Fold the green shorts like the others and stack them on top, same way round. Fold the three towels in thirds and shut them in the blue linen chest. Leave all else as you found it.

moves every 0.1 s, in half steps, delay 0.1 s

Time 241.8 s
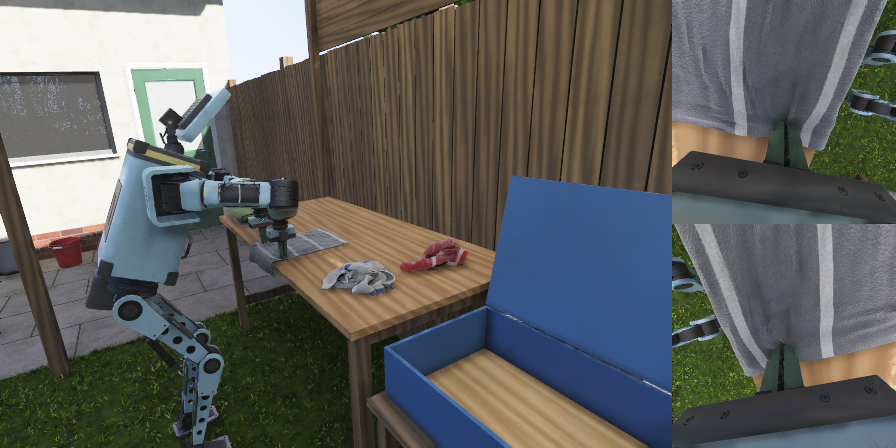C516 R434640629501600501588499548004e452559558 L405641683501600500412501452003e348568733

L498508501
R499508498498500501497
L498506501500500500504
hold
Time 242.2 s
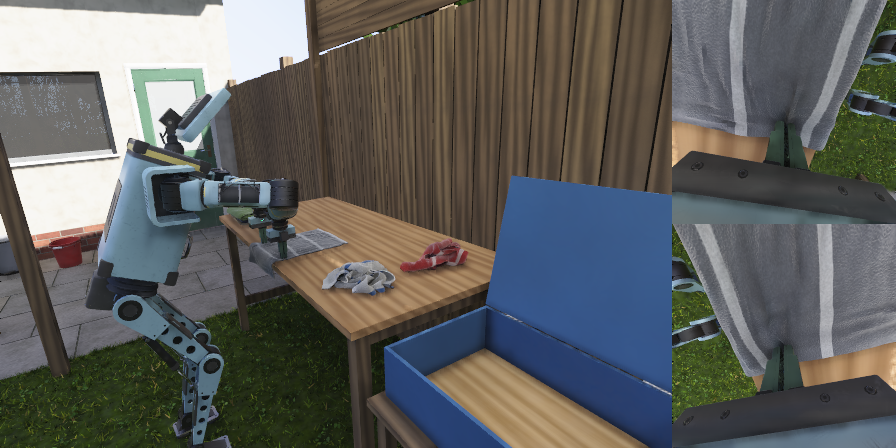C516 R434641629501600501588499548003e452559558 L405641683501600500412501452003e348568733

R499506498501500502504
hold
hold
hold
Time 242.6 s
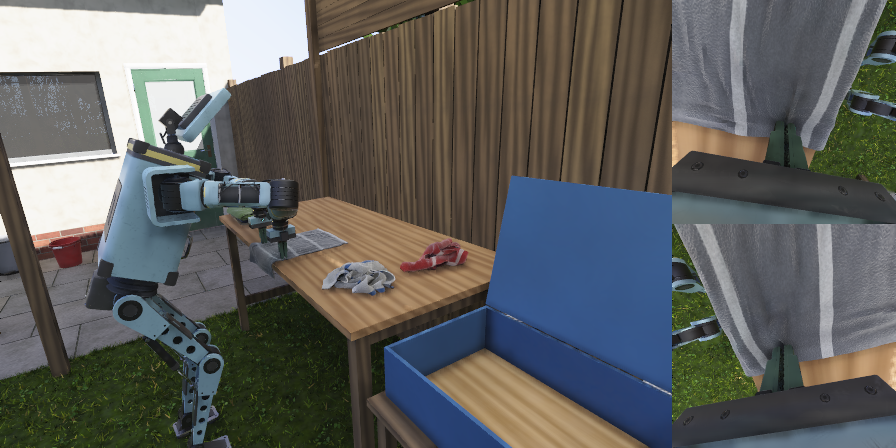C516 R434640629500600501588499548003e452559557 L405641683501600500412501452003e348568733

hold
hold
hold
hold
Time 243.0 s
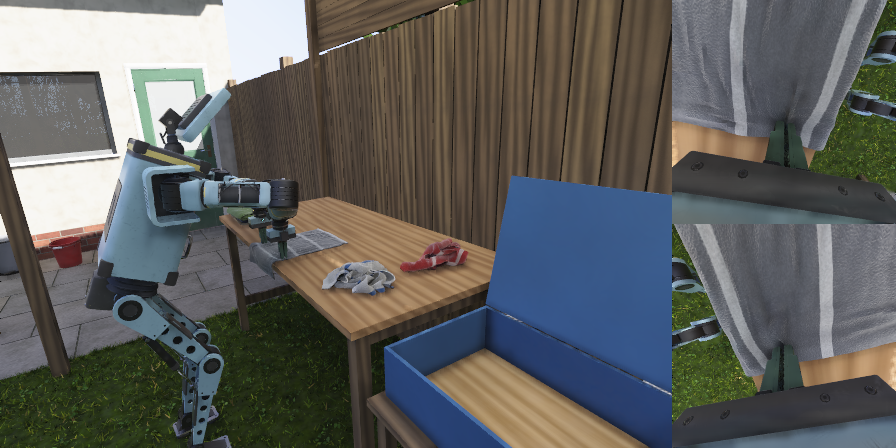C516 R434640629500600501588499548003e452559557 L405641683501600500412501452003e348568733

hold
hold
hold
R501490498 L500490500
R502472499 L502470501
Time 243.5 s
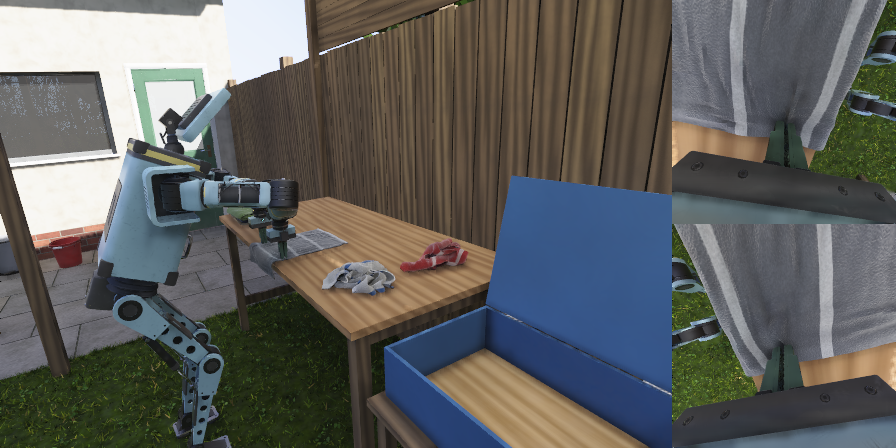C516 R434640629500600501588499548003e452559557 L405641683501600500412501452003e348568733

R505460503 L505458503
R505456503 L507454502
R505454503 L507454502
R507452504 L507452502
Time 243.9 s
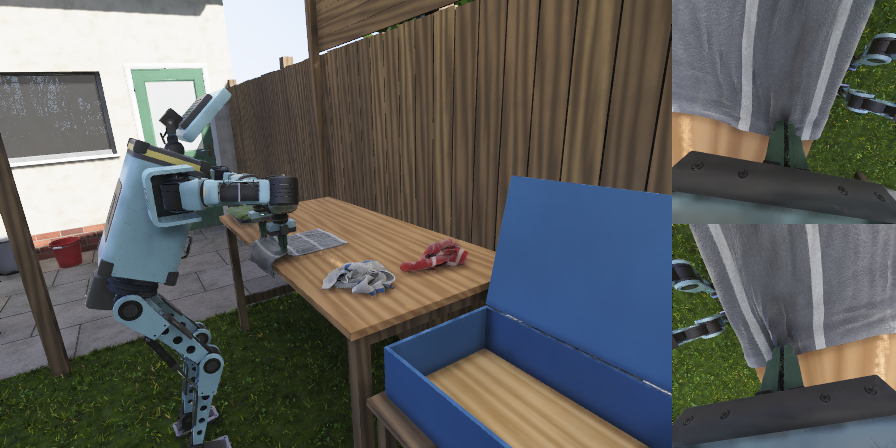C516 R435633629500600501588500548003e452555556 L406633683501600500412501452003e348564733

R510450505499500498500 L508450506
R511448507e500466500 L510448505502500499500
R512446507 L512444507e504466501
R515444508501500498500 L515444508501500498500e504464499
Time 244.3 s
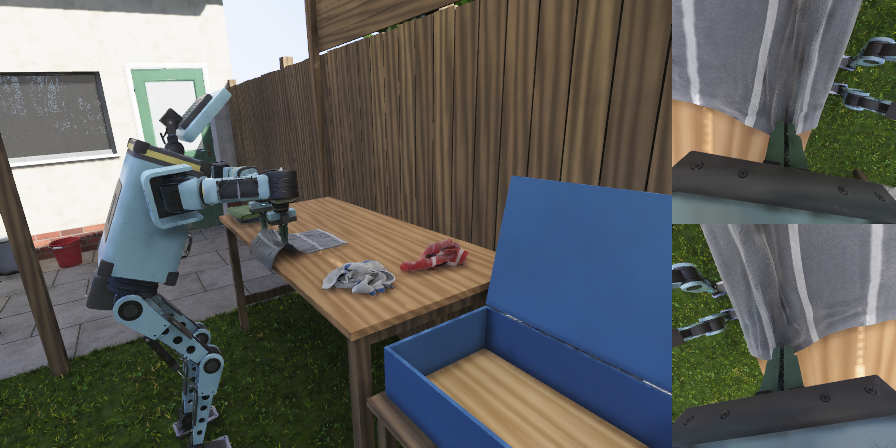C516 R437622630501600501588499548003e452549556 L408622684501600501412501452003e349559734

R516442510 L517442509e502466499
R516440510 L517442509
R516440510499500498500 L517440509501500498500
R517438509501500498500 L517438507
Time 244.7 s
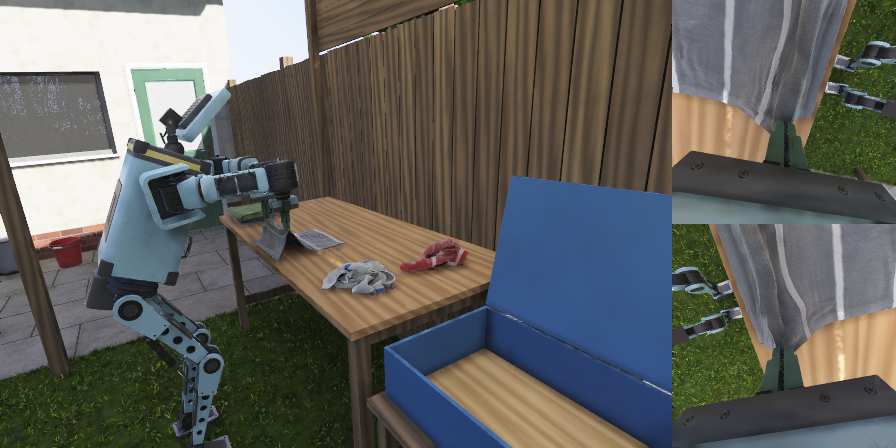C516 R440609632502600501588498548003e451543556 L411609686502600501412502452003e349552734

R515438508501500498500 L515438508501500498500
R512438507501500498500 L512438507
R508438506501500498500 L510438505502502499500
R506438505e492466500 L507438502503502497500e504466493
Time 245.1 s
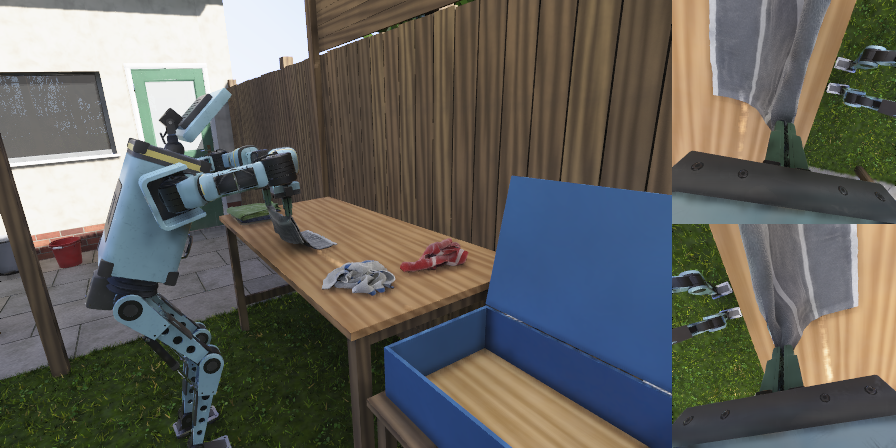C516 R444595634504600502588496548003e451537556 L415595688504600502412504452003e350545733

R502438501501500498500e492464500 L502438501e500460494
R500438500501498496500e491466498 L498438501501498498500
R498438501501498496500 L496438499501498498500
R494436502 L494436500501498498500
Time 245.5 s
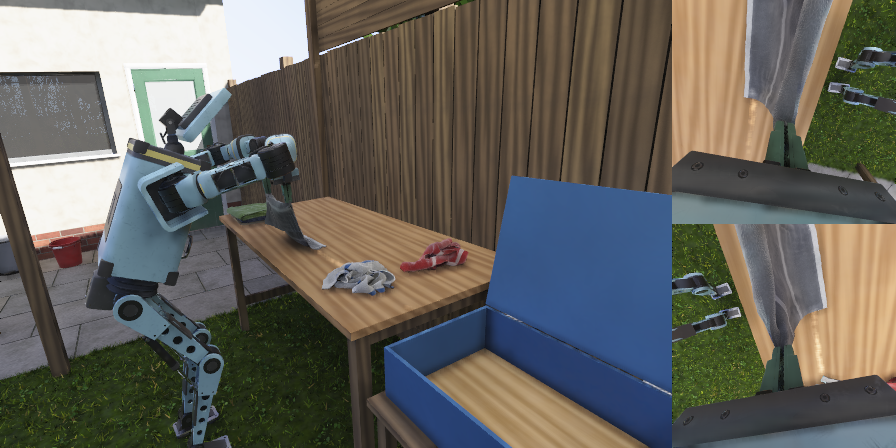C516 R444581635506600503587493548003e449529556 L416581688506600503412507452003e350537731

R494438500501500498500 L491440498501500498500
R494438500503498497500 L491438498503500497500
R494440500 L491440498503498497500
R492442500501500498500e486468502 L491442497501498498500e489456493
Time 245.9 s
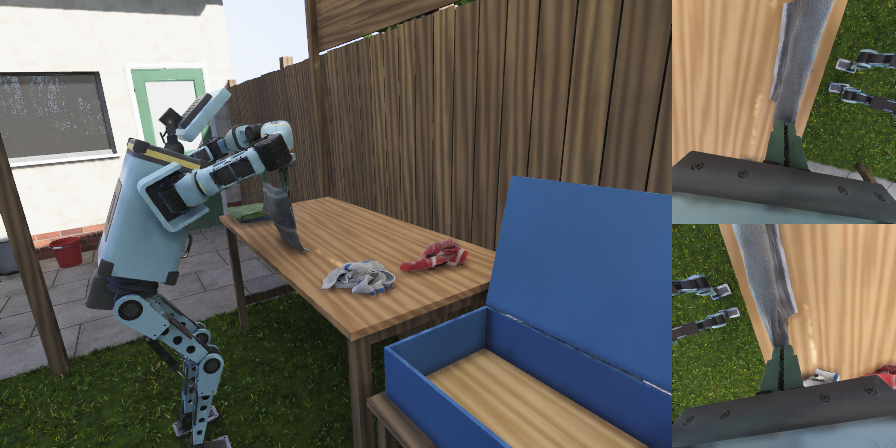C516 R443567635508600505587491549003e447523556 L414567688508600505413509452003e349531730

R492446500501500496500 L489446497501500498500e483448491
R489448499501498498500 L489448497501500498500e483458493
R489450499501498498500 L487450498501498498500e483462493
R489452499501498498500 L486454496501498498500e480456489
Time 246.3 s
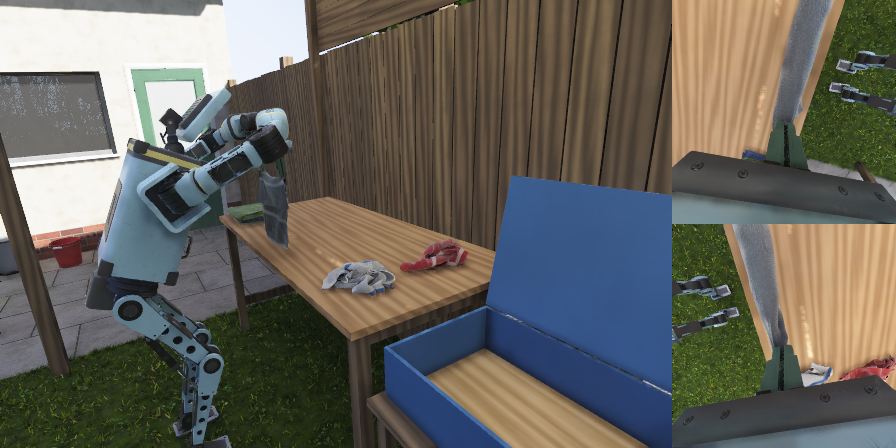C516 R441554635510599506586489549003e444517556 L412554687510599506414512451003e346521728

R487456498501498498500 L484456496501498498500e481462491
R485456498501498498500 L482454497
R485456498 L482456497501498498500
R485462498501498498500 L482464497
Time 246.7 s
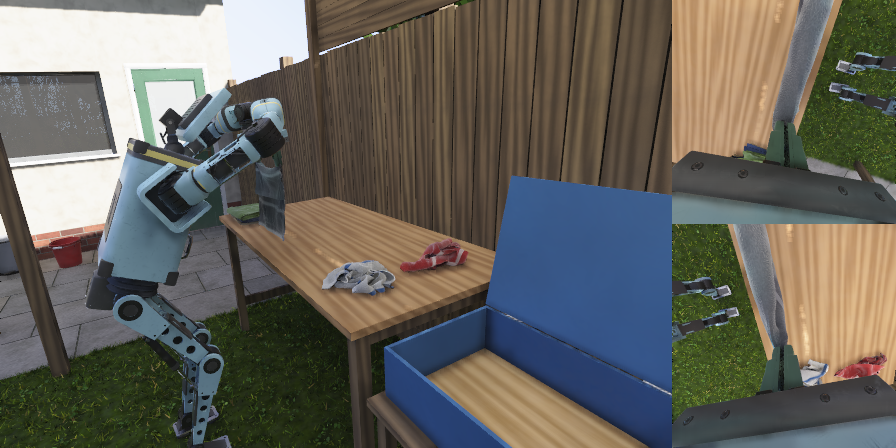C516 R438544635511599507585487550003e442512557 L408544687512599507415513450003e343513727

R491478498 L489478497
R498494499500500500500
hold
hold
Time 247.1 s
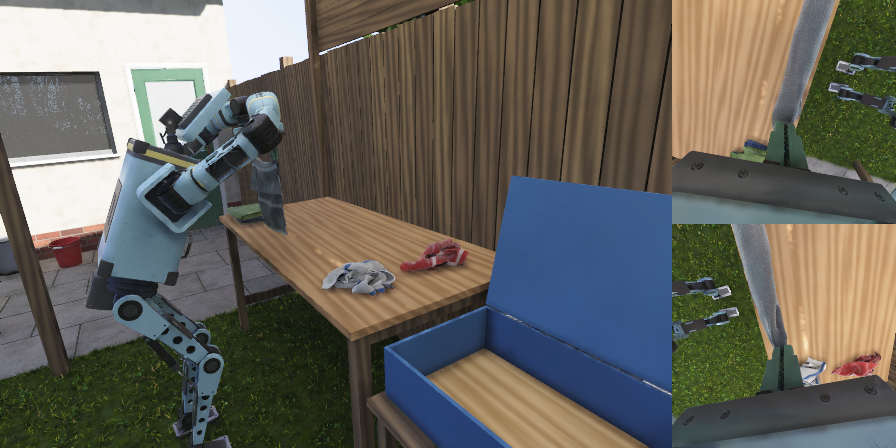C516 R436539634512599507585486551003e440510558 L406539686512599507415514449003e341511726

L500500500
hold
hold
hold
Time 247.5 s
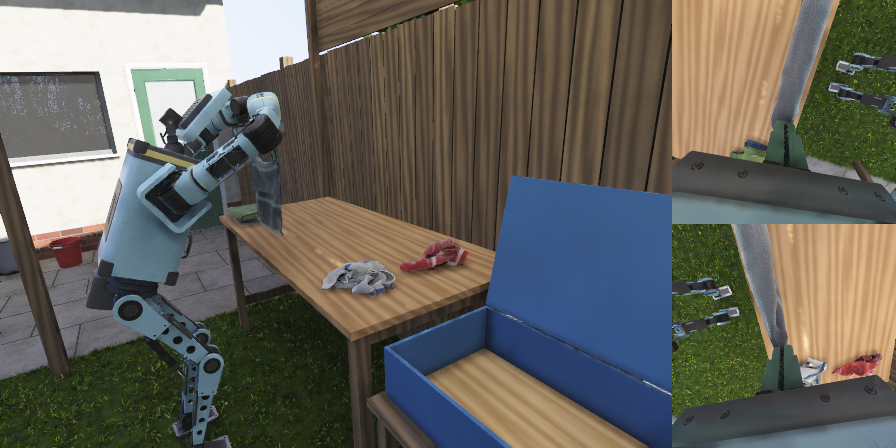C516 R436539634512599507585486551003e440510558 L406539686512599507415514449003e341511726

hold
hold
hold
hold
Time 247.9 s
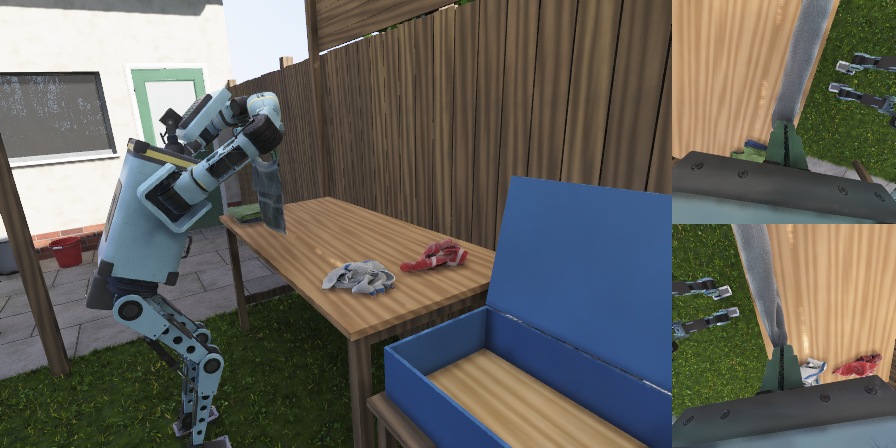C516 R436539634512599507585486551003e440510558 L406539686512599507415514449003e341511726

hold
hold
hold
hold
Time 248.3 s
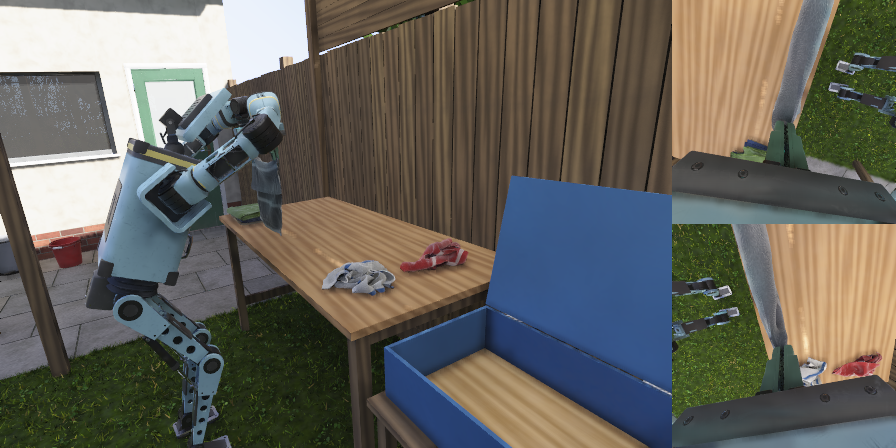C516 R436539634512599507585486551003e440510558 L406539686512599507415514449003e341511726

hold
hold
hold
hold
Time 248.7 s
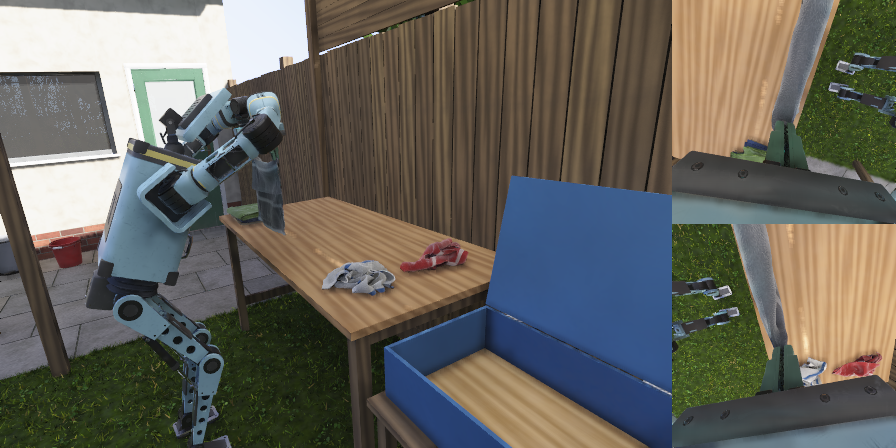C516 R436539634512599507585486551003e440510558 L406539686512599507415514449003e341511726

hold
hold
hold
hold
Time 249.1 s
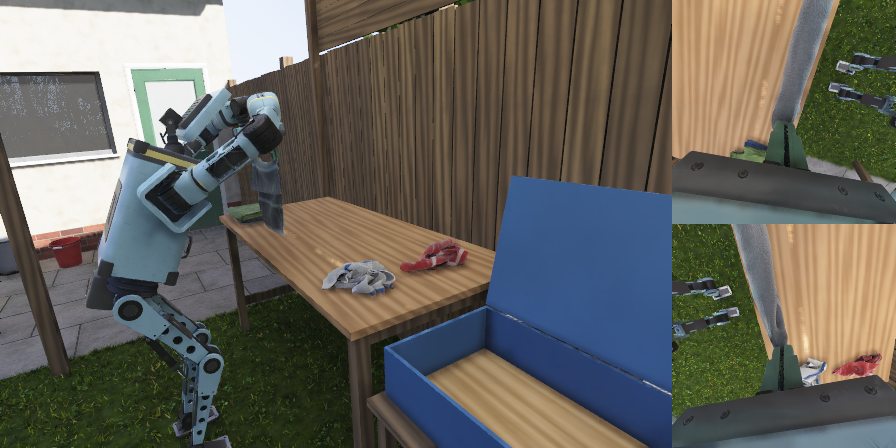C516 R436539634512599507585486551003e440510558 L406539686512599507415514449003e341511726

hold
hold
hold
hold
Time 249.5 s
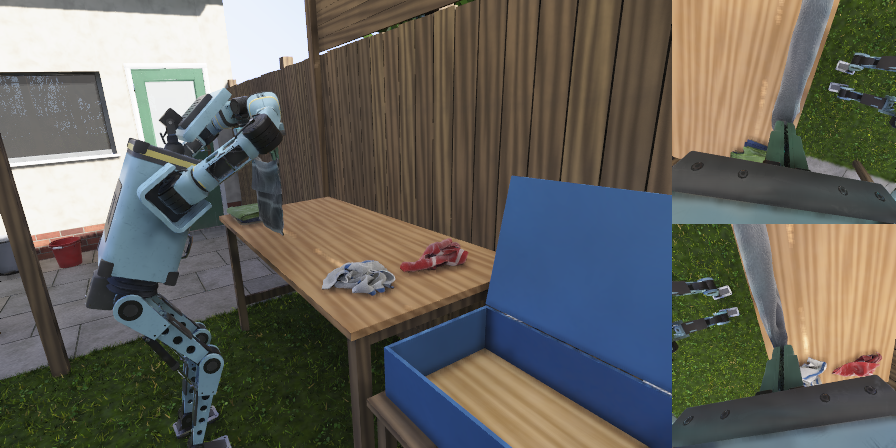C516 R436539634512599507585486551003e440510558 L406539686512599507415514449003e341511726

hold
hold
hold
hold
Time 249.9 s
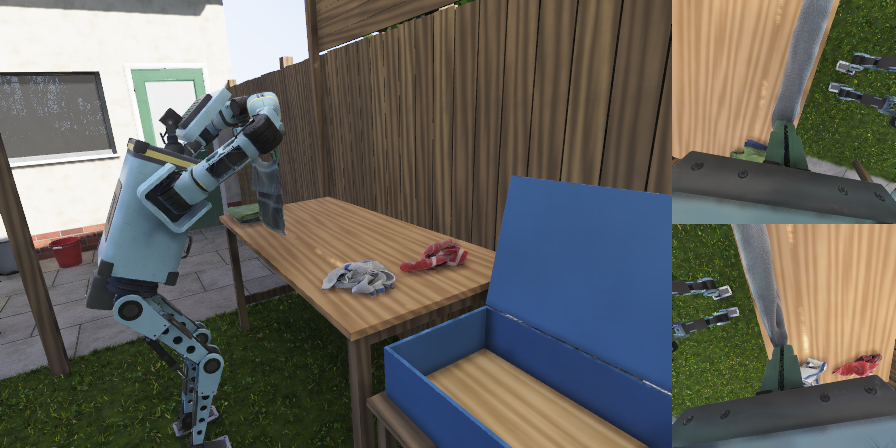C516 R436539634512599507585486551003e440510558 L406539686512599507415514449003e341511726

hold
hold
hold
hold
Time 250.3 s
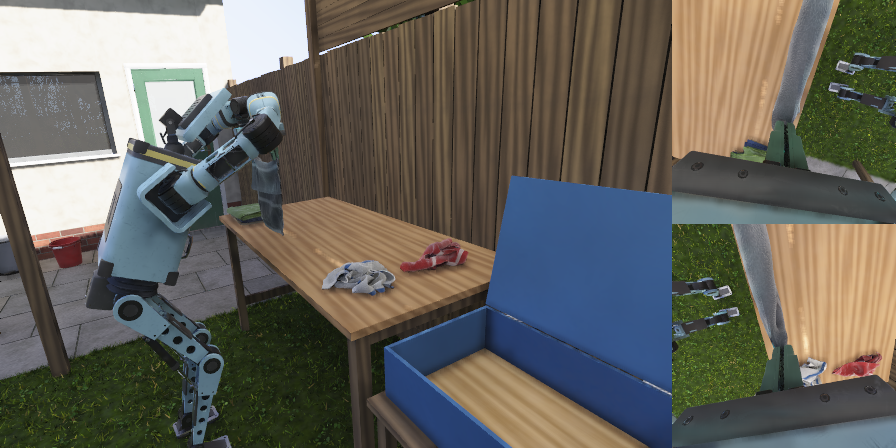C516 R436539634512599507585486551003e440510558 L406539686512599507415514449003e341511726

B500498500
B500496500
B500494500
B500493500
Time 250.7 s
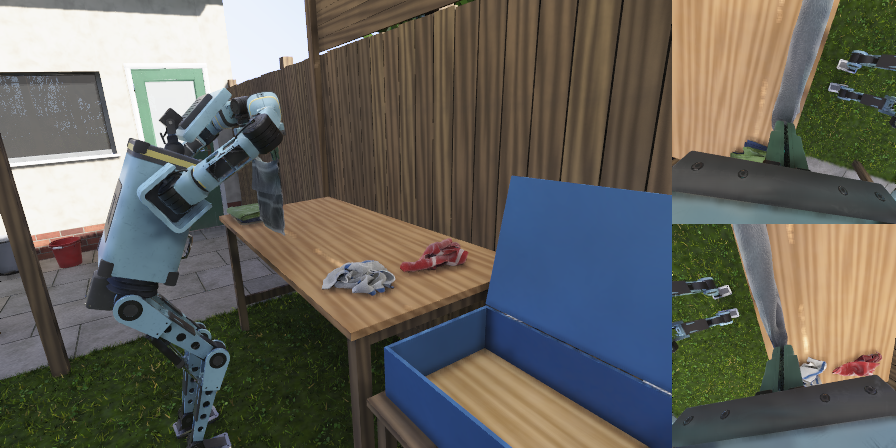C516 R437539634512599507585486551003e441510557 L406539686512599507415514449003e342511725

B499491500
B499490499
B500488499
B500486500
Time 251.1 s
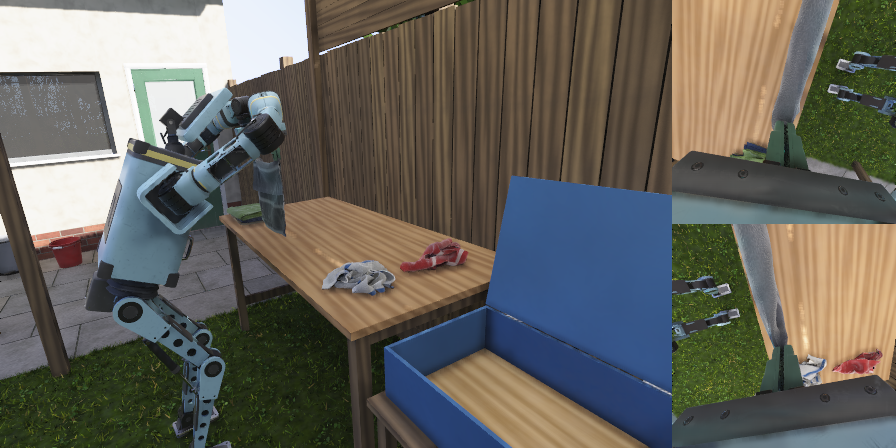C516 R439539630512599507585486551003e442510553 L408539681512599507415514449003e344511722

B499484500
B499483499
B499481499
B499480500
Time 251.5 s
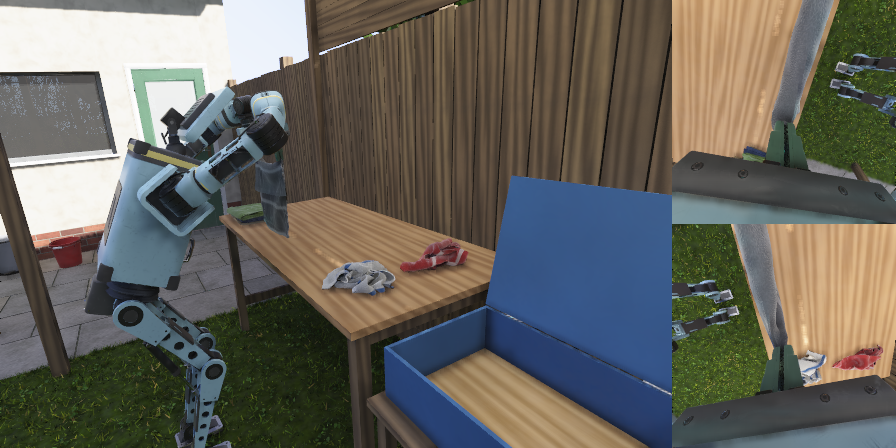C516 R442539623512599507585486551003e446510547 L412539675512599507415514450003e347511716

B500478500
B500477499
B499475499
B499474499
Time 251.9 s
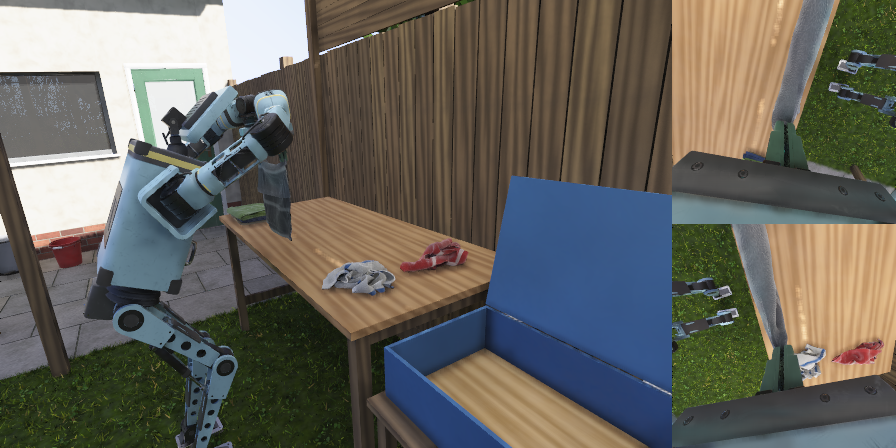C516 R447539614512599507585486550003e450510539 L417539666512599507415514450003e352511708

L499498498 B499473499
B499471499
B499470499
B499469499
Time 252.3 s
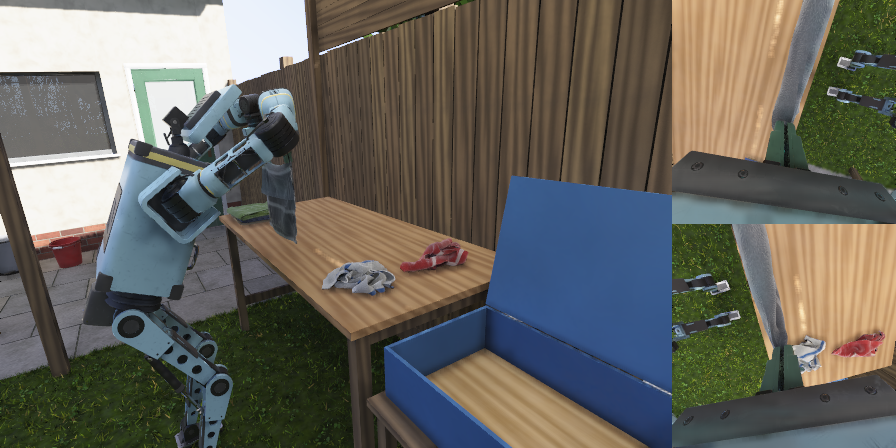C516 R453539603512599507585486550003e456510528 L423539655512599507415514450003e358511697

B498468499
B498467500
B499466500
B499465499
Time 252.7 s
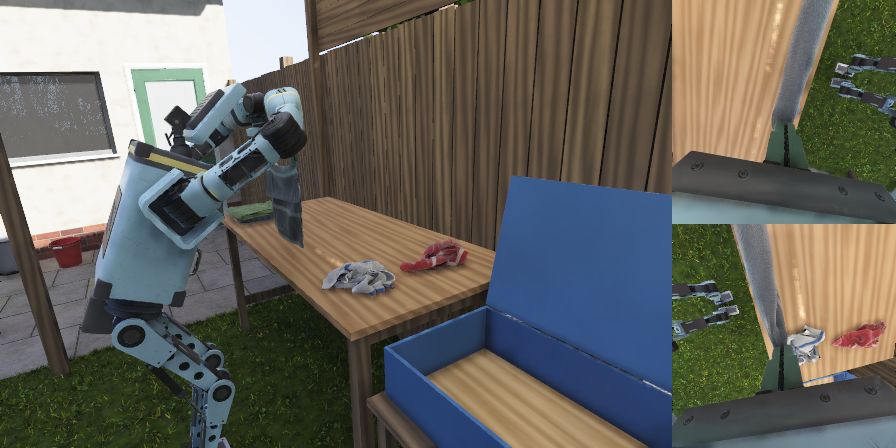C516 R460539590512599507585486550003e462510515 L430539642512599507415514450003e365511684

B499464498
B499464499
B498463499
B498462499
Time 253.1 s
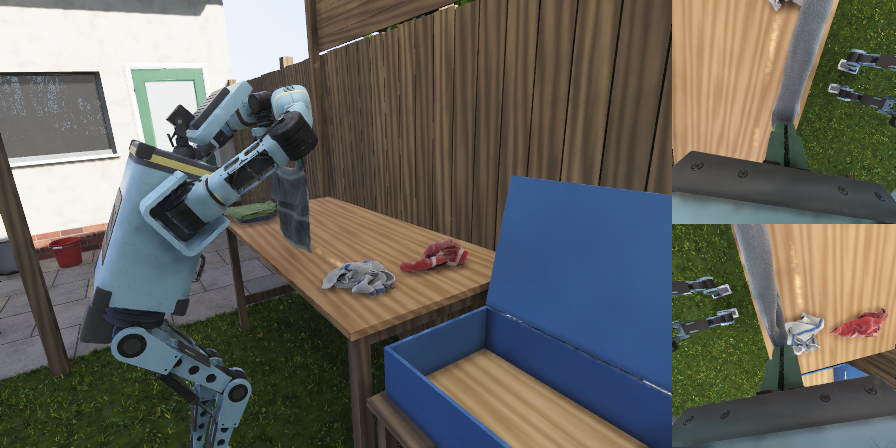C516 R468539575512599507586486550003e470510501 L438539628512599507414514450003e373511670

B499462499
B499461499
B498461499
B498461499
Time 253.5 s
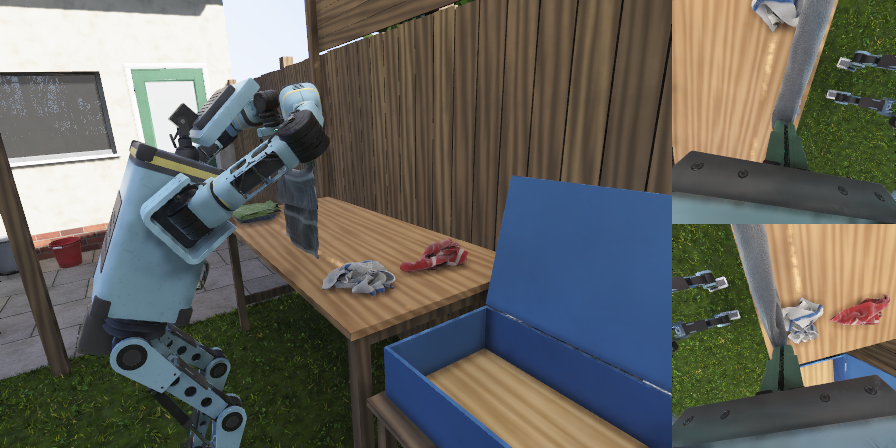C516 R476539560512599507586486549003e478510485 L446539612512599507414514451003e381511655

B498460499
B499460499
B499460499
B499460498
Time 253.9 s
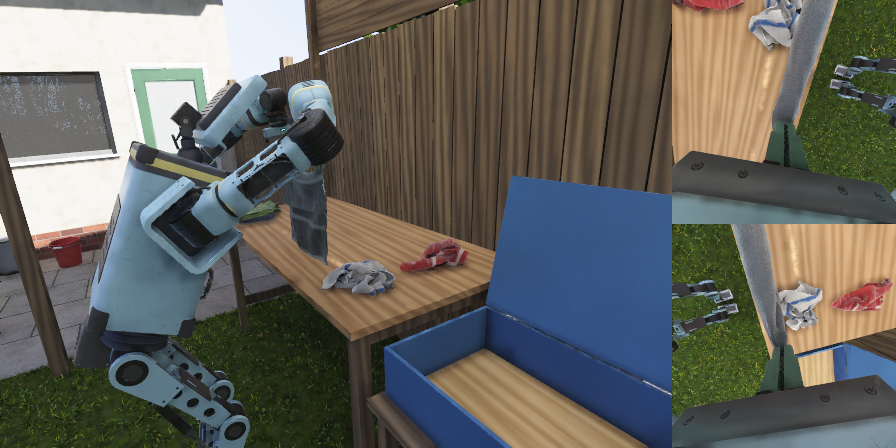C516 R484539544512599507586486549003e486510469 L455539596512599507414514451003e390511639

B498460498
B498459499
B498460499
B499460499
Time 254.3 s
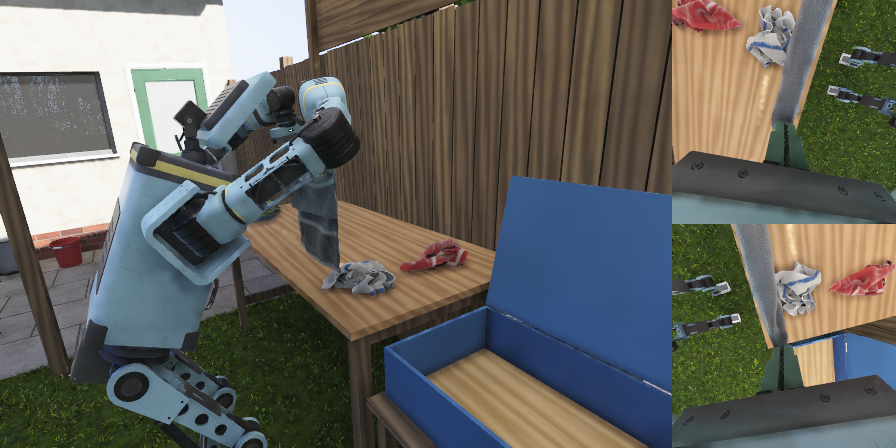C516 R493539527512599507586486549003e494510453 L463539580512599507414514451003e399511623

B499461499
B499461499
B498462499
B498462499
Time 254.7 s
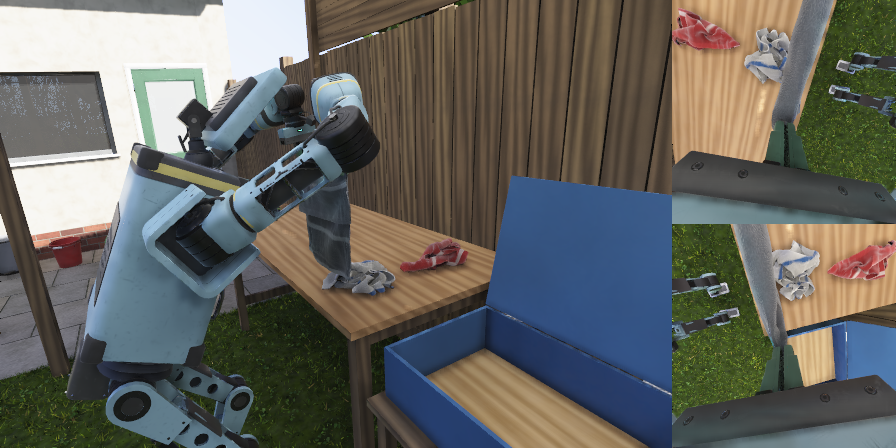C516 R501539512512599507586486549003e502510437 L472539564512599507414514452003e407511608

B498463499
B499464499
B499464499
B499465499
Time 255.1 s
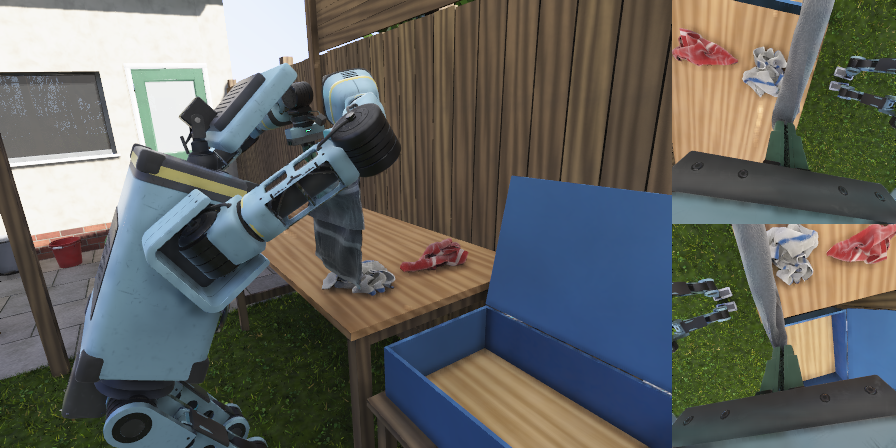C516 R508539497512599507586486548003e509510422 L479539549512599507413514452003e415511593

B499466499
B499467499
B498468499
B498469499
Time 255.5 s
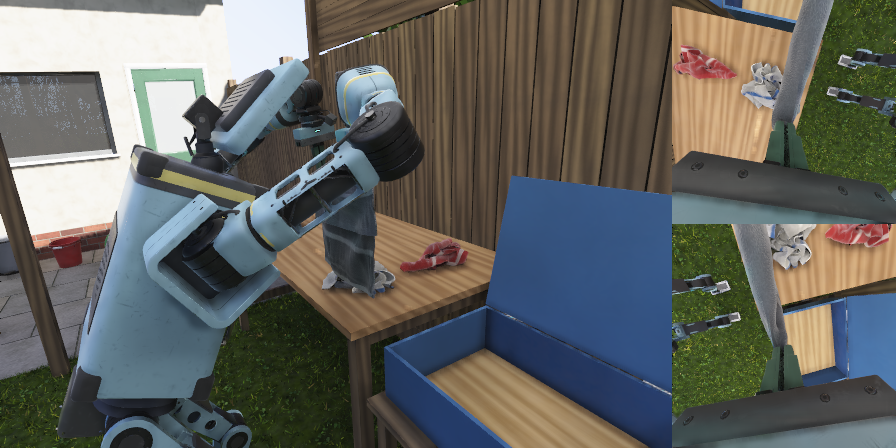C516 R515539483512599507587486548003e516510408 L487539535512599507413514452003e423511579

B499471499
B499472499
B499473499
B499474500
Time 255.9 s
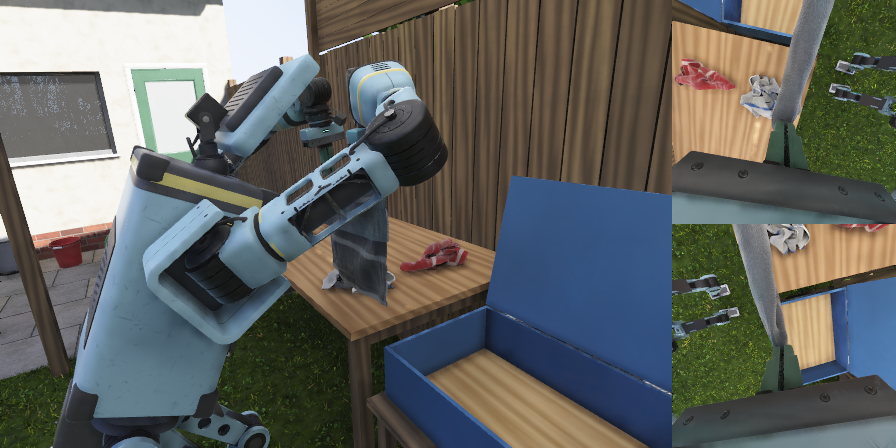C516 R521539471512599507587486548003e522510395 L493539524512599507413514452003e429511567

B499475500
B499477499
B500478499
B500480499
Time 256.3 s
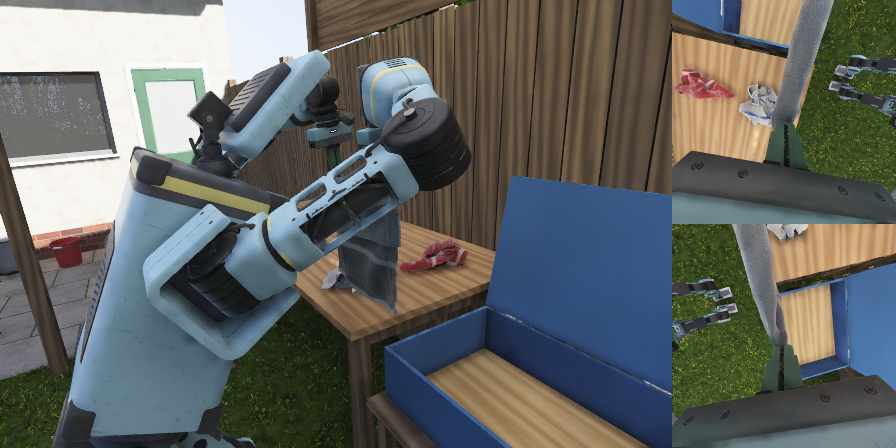C516 R526539461512599507587486548003e527510385 L498539514513599507413514453003e434511557

B499482500
B499483500
R498498501 B499484500
B499486499
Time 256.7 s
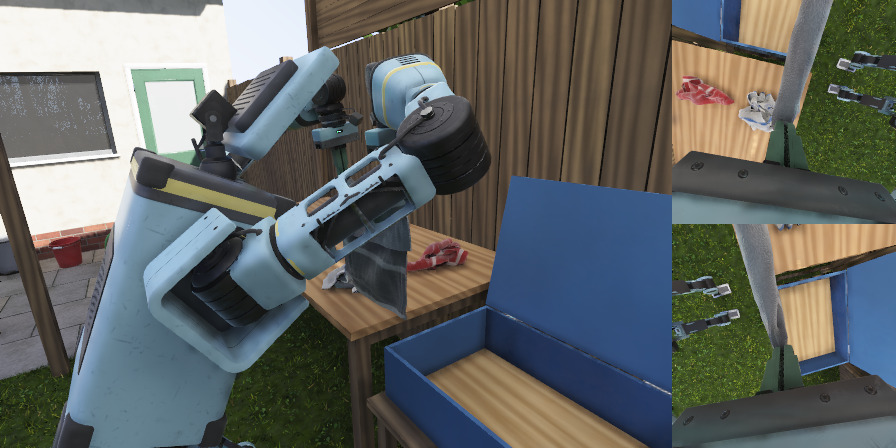C516 R530539454512599507587486548003e530510378 L501539507513599507413514453003e438511550

B500488499
B500490500
B500491500
B500493500
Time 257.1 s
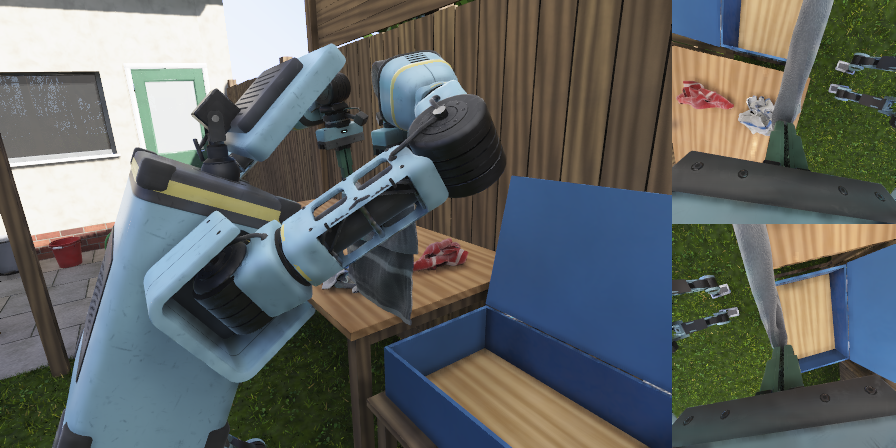C516 R532539449512599507587486547003e533510373 L504539502512599507413514453003e441511545

B500495500
B499496500
hold
B501498500
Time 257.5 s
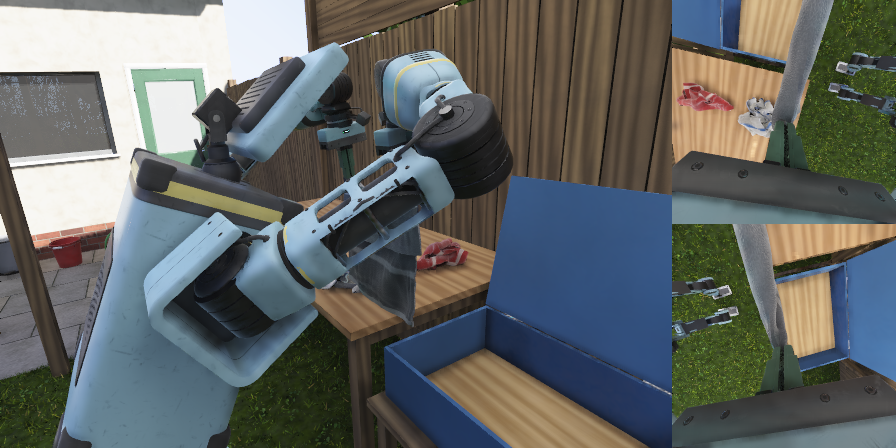C516 R533539447512599507587486547003e534510370 L505539500512599507413514453003e442511542

B502496500
B504492500
B506488500
B507483500
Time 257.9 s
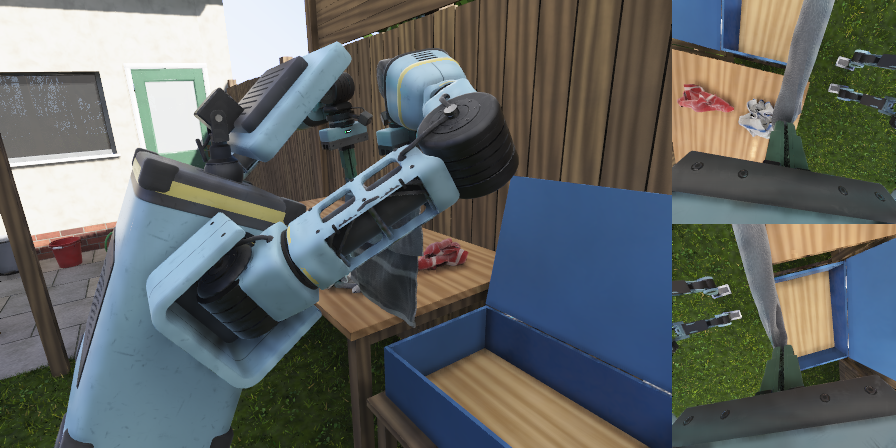C516 R534539446512599507587486547003e535510369 L506539499513599506413514453003e443511541

B509479499
B511476499
B512473500
B513470500
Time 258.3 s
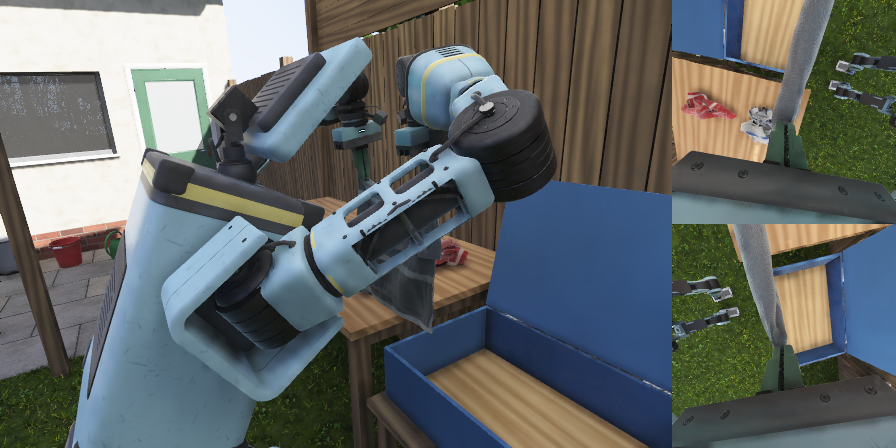C516 R542539440512599507587486547003e543510363 L514539493513599506413514453003e451511535

B515468500
B515466500
B516464500
B517463500
